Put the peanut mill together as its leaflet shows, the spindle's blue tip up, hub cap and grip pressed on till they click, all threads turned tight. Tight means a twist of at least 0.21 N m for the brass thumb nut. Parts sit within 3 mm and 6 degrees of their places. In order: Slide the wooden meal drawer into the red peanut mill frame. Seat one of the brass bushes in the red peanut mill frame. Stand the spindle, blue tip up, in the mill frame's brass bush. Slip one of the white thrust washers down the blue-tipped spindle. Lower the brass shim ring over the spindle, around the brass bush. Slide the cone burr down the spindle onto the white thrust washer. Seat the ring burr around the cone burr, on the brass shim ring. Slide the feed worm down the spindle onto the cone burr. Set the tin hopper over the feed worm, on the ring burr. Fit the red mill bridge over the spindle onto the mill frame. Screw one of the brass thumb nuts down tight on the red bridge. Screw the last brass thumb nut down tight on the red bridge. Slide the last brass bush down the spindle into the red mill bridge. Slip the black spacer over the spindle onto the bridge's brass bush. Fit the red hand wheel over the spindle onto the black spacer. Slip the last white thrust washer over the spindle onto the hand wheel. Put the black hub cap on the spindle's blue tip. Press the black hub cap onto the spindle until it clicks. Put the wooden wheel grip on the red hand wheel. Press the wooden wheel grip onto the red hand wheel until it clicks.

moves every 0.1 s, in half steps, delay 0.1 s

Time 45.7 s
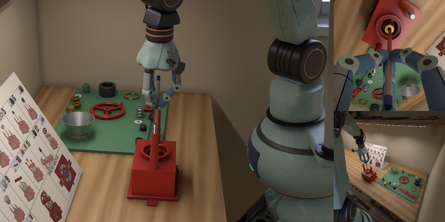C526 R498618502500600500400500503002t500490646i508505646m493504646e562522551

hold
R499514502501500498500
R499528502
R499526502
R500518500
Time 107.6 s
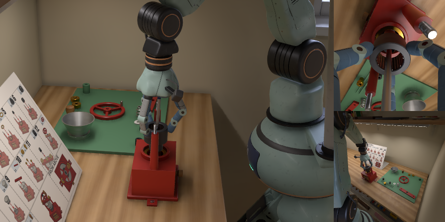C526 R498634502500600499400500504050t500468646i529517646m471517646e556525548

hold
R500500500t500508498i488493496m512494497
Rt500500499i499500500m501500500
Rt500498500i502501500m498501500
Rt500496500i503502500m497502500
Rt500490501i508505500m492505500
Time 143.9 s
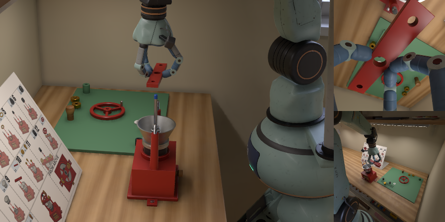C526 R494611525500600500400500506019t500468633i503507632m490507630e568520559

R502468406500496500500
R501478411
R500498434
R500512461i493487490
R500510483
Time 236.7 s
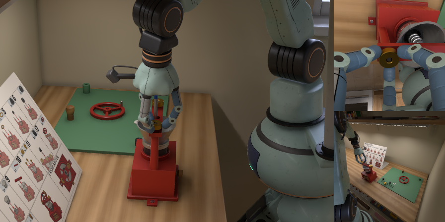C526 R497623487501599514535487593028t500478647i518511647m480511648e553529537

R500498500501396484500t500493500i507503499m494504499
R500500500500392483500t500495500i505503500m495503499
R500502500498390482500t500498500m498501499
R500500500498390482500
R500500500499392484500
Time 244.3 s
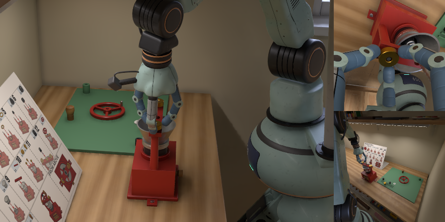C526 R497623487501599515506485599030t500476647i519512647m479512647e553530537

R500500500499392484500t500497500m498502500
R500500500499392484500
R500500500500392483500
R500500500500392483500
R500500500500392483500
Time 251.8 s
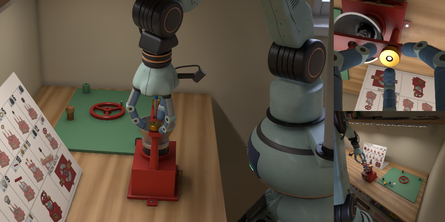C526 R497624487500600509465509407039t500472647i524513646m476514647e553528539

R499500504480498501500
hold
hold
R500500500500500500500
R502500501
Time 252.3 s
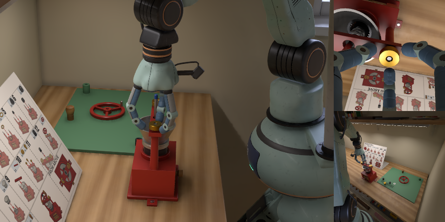C526 R497624487500600500466500406039t500472647i524513646m476514647e555527542

Rt500505500i496498500m505497500
hold
Rt500505500i496498500m505497500
Rt500505500i496498500m505497500
Rt500505500i496498500m505497500
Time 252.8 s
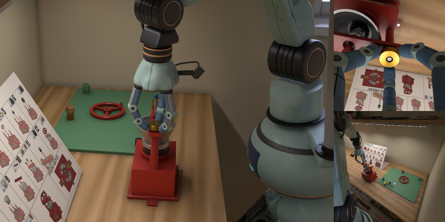C526 R497624487500600500466500406028t500478647i520511647m482511647e555527542

Rt500503500i496498500m503498500
Rt500506497i493496497m509495496
Rt500518491i479488487m523486485
Rt500528483i467481475m534480472
Rt500530481i465480471m537479469
R500498500500504500500t500525486i471483479m531482477
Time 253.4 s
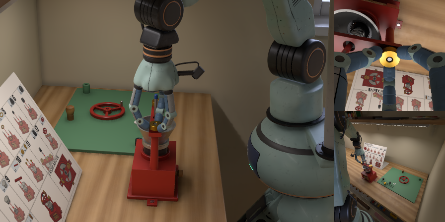C526 R497624487500600500466500406022t500481646i517510646m484509646e555527542

R500498500500530500500t500524487i472483480m530483478
R500498500500554500500t500523487i473484481m529483479
R500498500500542500500t500521488i474486483m526483481
Rt500524486i468487479m527479478
Rt500527484i464487475m528476475
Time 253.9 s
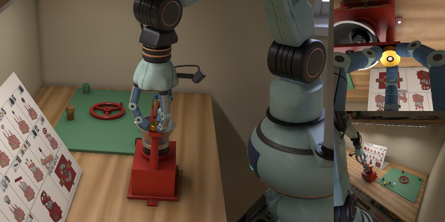C526 R497624488500600500441500419022t500481646i520506646m488512646e555527542

Rt500529482i461486472m530474472
R501498498500502500500
R503498500500516500500m530473472
R503498500499528502500i460487471
R503498500499522502500
R503498500500508500500i459488472m528471472
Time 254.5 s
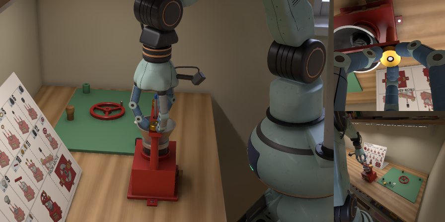C526 R497624488500600500432500427022t500482646i520506646m488513646e555527542

hold
Rt501528482i459490471
R503498500500504500500t501528482i458490471m527469471
R503498500500512500500
R502498501500518500500
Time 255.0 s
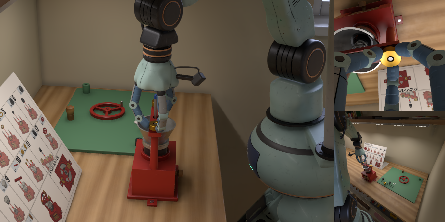C526 R497624488500600500430500429022t500482645i520506646m488513646e555527542

R502498501500514500500t501528482i458491471m527468471
hold
Rt501528483m526467471
hold
R502498501500504500500t501528483i457492471m526467471
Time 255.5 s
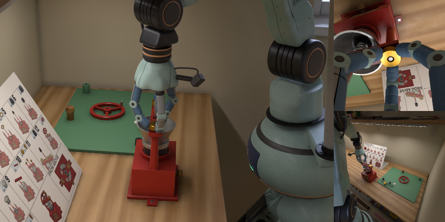C526 R497624488500600500425500434022t500482645i520507646m488512646e555527542

R502498501500512500500t501528482i457492470
R502498501500520500500t501528482i457492470m526466470
R502498501500516500500t501528483i457492470
Rt502528483
Rt502528483i456493470m526465470
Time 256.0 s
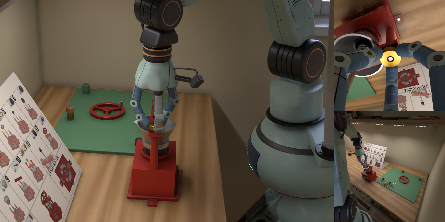C526 R497624488500600500420500440021t500482645i520507646m487512646e555527542

Rt502528483
Rt501522488i463492477m524472477
Rt500508497i488497495m509491495
Rt500499500i501500500m500501500
R502498501t500497500i502501500m498501500
Rt500495500i503503500m496501500
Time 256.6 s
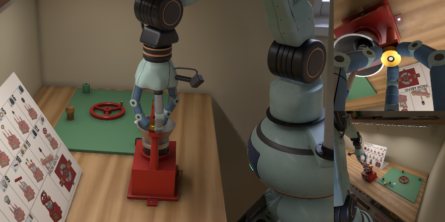C526 R497624488500600500419500441027t500480646i522508646m486515647e555527543

Rt500493500i503505500m491501499
Rt500495500i502505500m491500499
Ri500503500m493499500
R500498500t500499501m497499501
R500488500m500499501
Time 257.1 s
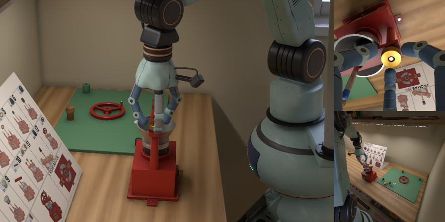C526 R497624488500600500419500441038t500474646i524513646m477514646e555527543

R504472501
R523446506
R542428517
R548436546
R545458575
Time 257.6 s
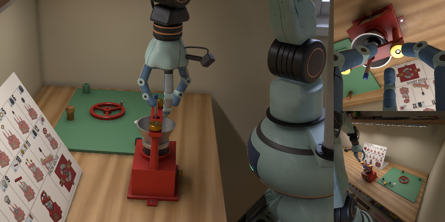C526 R505609493500600500419500441038t500473647i524513646m477514647e565521551

R528492593
R511522600
R499542599
R493552595
R489558592
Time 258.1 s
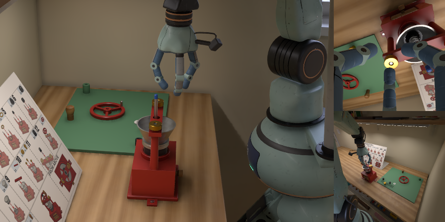C526 R508614517500600499419500441038t500473647i524513646m477514647e574518561

R486560590
R482564585
R481570584
R481570580
R480572578
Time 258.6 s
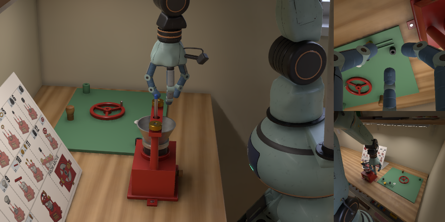C526 R503634543500600499419500441038t500473647i524513646m477514647e570519562

R479576573
R481574562
R485562543
R492546526
R498522510
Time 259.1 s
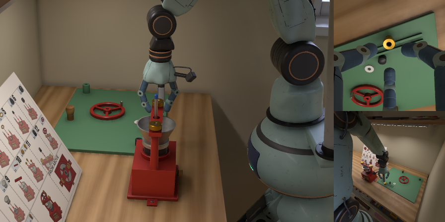C526 R499650557500600500419500441038t500473647i524513646m477514647e558523562

hold
hold
R498500499
R498506499
R497528498
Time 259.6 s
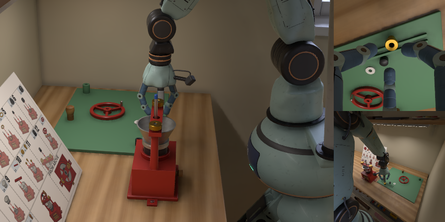C526 R499652558500600500419500441038t500473647i524513646m477514647e556524562

R495550497
R495552497
R498542499
R501522498
R501506498
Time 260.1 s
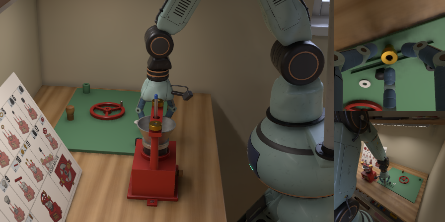C526 R498663557500600500419500441038t500473647i524513646m477514647e547528561

hold
hold
Rt500506500i496498501m504497500
hold
Rt500506500i496498500m505497500
Rt500506500i494497500m505497500
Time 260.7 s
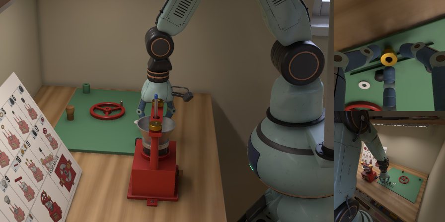C526 R498664557500600500419500441030t500478647i521512647m480512647e546529561

Rt500506500m505497500
Rt500506500i495497500m505497500
Rt500502499i498499499m502499499
Rt500505497i493496496m507496496
Rt500509495i487493493m512493493
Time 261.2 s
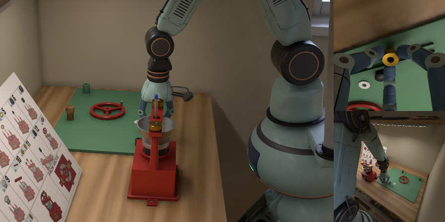C526 R498663557500600500419500441020t500483647i517509647m484510647e546529561

Rt500512494i485492492m514491492
R500496500t500511495
R500472500500498500500
R500442497500496500500
R501418488500492500500
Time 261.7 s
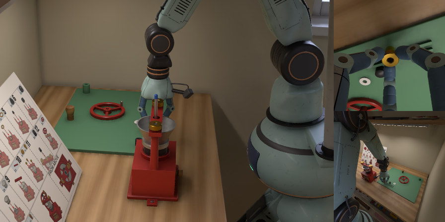C526 R498657557500600500420500440018t500484646i516509646m485509646e551526562

R500406478500488500500
R500406466500486500500
R498408454498486499500
R499412446500486497500
R499418438501488498500
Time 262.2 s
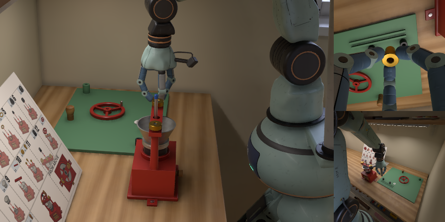C526 R498632547500600500428500431018t500484646i516509646m485509646e568520562

R500424434500488500500
R499428428498486499500
R498432423498486499500
R500438420498488499500
R499442417500488500500
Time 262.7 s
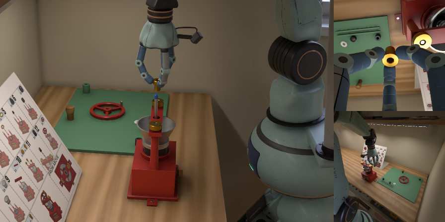C526 R498614529500600500436500423018t500484646i516509646m485509646e572519561

R498446416500488500500
R498454416498488499500
R500462420498488499500
R501478435498490499500
R500492454497494500500
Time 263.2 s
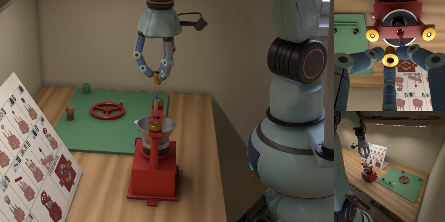C526 R498601505500600501446501416018t500484646i516509646m485509646e566521555

R499500477
hold
hold
R499500502500498500500
hold
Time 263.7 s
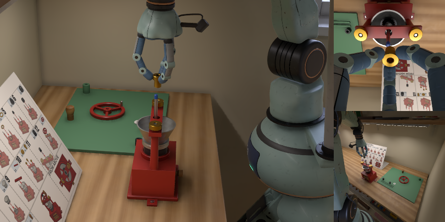C526 R498601502500600500447500415018t500484646i516509646m485509646e565521554

R500500500500500500500
R500502500
R498516503
R497530505498500499500
R498528503
R499522502
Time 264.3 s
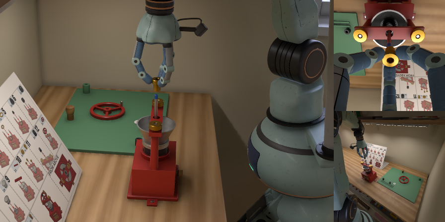C526 R497605502501600499447500415018t500484646i516509646m485509646e564521553

R502532501
R503544502
R503548502
R503540502
R502522501
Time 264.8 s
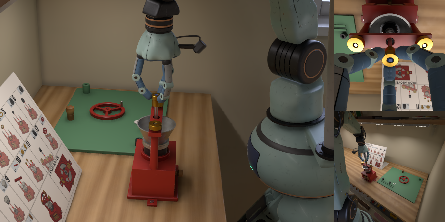C526 R498615503501600499447500415018t500484646i516509646m485509646e562522552

hold
R500500500
hold
R500502500
R500510500500500503500
R500520497
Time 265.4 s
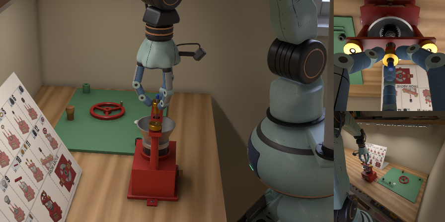C526 R498618503500600499447499415018t500484646i516509646m485509646e562522552

R500520497
R500516500
R502508501
hold
hold
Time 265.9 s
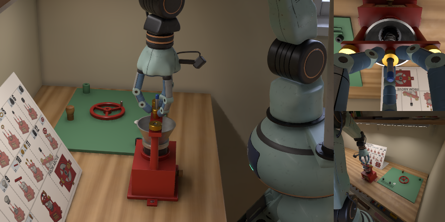C526 R498622503499600499447499415018t500484646i516509646m485509646e561523551

hold
Rt500505498i493496497m507495497
Rt500501500i499500500m501500500
Rt500498500i502501500m498501500
Rt500496500i503502500m497502500
Rt500496499i503502499m497502499
Rt500496500
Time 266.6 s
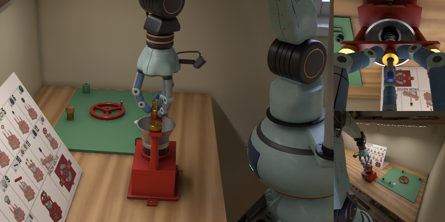C526 R498622503499600499447499415023t500482647i518510647m483511647e561523551

Rm498500500
Rt500498500
R498496499
R500486497
R501482498501500498500
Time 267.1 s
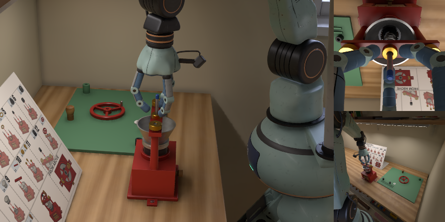C526 R498621502499600499447499415030t500477646i520512646m480511646e561523551

R501482498
R498486499
hold
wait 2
Rt500509500i491495500m508496500
hold
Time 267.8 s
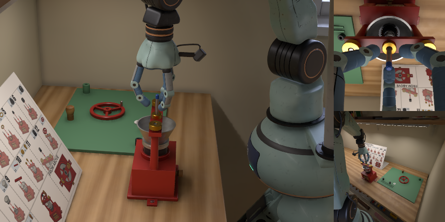C526 R498618502500600500447500415030t500477646i520512646m480511646e562522551

Ri493496500m507496500
Rt500503500i497498500
hold
hold
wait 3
R500510500
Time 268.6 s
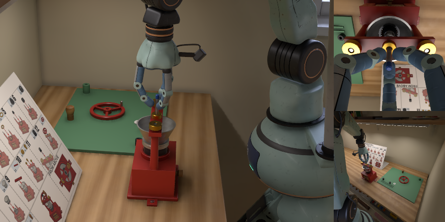C526 R498618502500600500447500415011t500486647i512507646m488507647e562522551

R500520500
R500524500
R500522500
R500520500
R500518500
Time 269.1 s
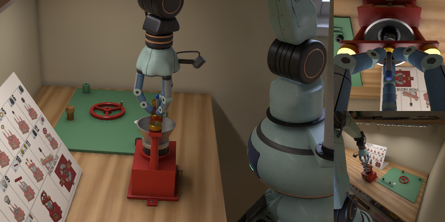C526 R498623502500600500447500415011t500486646i512507646m488507646e560523550

R502524501
R502530501i499501501m500501501
R500530500t500499501i499501502m499501502
Rt500499502m499501503
Rt500498503i499501503
Rm499502504
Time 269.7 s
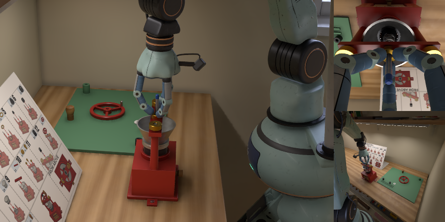C526 R498623502499600499447499415011t500487646i512507646m488507646e560523550

R500528500
R500512500
R500494500
R500482500t500500498i501501498m499501498
R500472500t500501497i501500497m498501497
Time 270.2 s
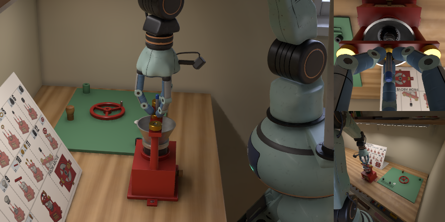C526 R498622502500600500447500415012t500486648i511507649m488507649e561523550

R500478500t500501498i501500498m500499497
hold
Rt500500501i500500501m501499501
hold
R502496501t500493500i506503500m494504500
